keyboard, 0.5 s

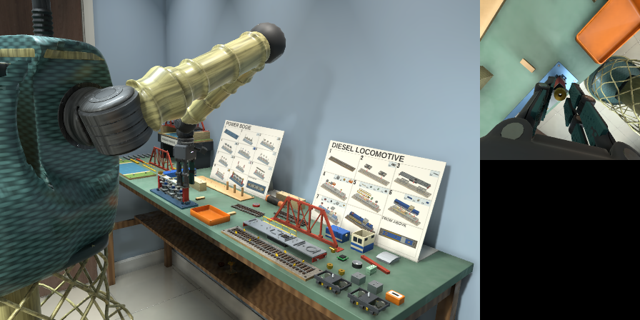R -203 424 1461, 0 100 0, -42 0 -91, 27. Base. Camera 529, 1 22 97, 100 -3 0

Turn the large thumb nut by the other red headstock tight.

> r1 w1 q56
